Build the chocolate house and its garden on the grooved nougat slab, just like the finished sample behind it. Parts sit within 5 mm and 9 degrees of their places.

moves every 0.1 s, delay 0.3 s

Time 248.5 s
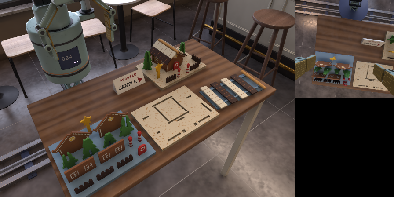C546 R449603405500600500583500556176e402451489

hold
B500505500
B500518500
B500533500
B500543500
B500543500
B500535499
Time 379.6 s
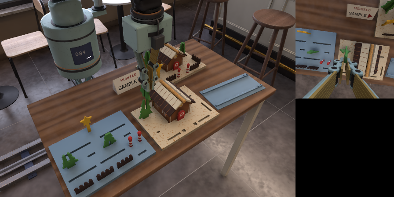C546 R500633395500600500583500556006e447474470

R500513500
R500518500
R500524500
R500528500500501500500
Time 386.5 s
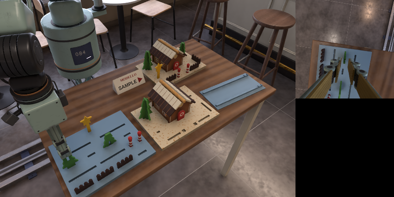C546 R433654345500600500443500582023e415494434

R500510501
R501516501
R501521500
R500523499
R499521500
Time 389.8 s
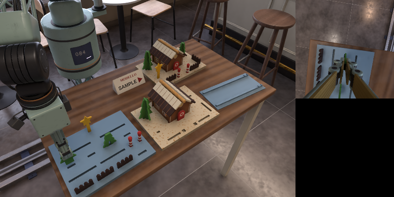C546 R435658346500600499443501582005e416493435

R541475533499500501500
R544480534499500501500
R545483534499500501500
R545486535499500501500
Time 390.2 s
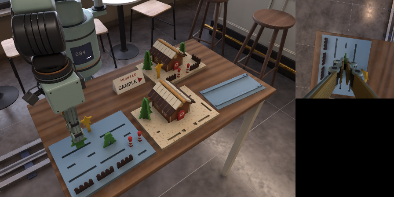C546 R448645356499600497443502582005e424483447

R545487536499500501500
R546488536499500501500
R546489536499500500500
R546491535499500500500
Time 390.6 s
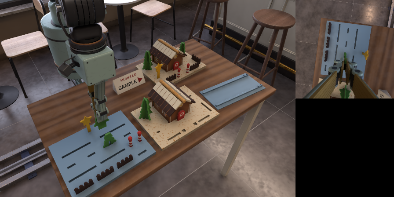C546 R466639370497600493443504582005e433477459

R546491536499500500500
R547493536499500501500
R547494536499500501500
R546495535499500500500
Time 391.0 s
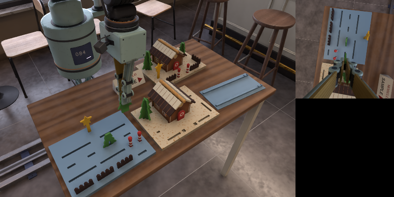C546 R485634385495599490443506582005e443473471

R546496536499500500500
R546498536498500500500
R547502536498500500500
R547506537498500500500
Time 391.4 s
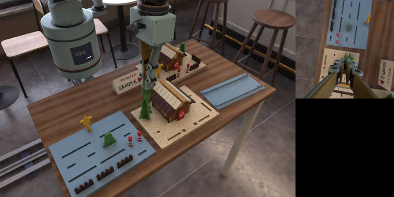C546 R505632399493599487443507582005e453471480

R546510536499500500500
R545516535499500500500
R542522533499500500500
R538531530499500500500
